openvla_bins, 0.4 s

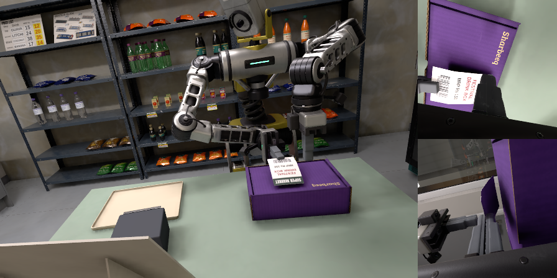R 210 57 737, 7 34 -94, 14 93 34, 0. L 251 41 631, 15 93 33, -3 34 -94, 0. Base. Camera 457, -15 -92 -35

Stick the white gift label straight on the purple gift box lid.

130 138 136 145 127 126 1 106 148 138 131 132 130 0 128 128 128
